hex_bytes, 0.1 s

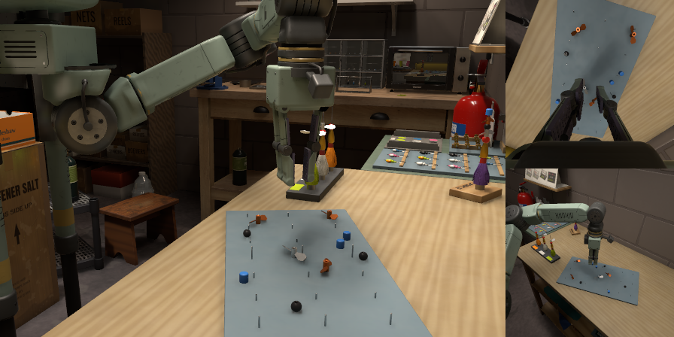R 65 181 699, -1 100 0, 96 1 27, 22. Base. Camera 310, 0 25 97, 100 0 0

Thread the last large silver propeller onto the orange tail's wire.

7A97C88937F97F1715D0A800800800
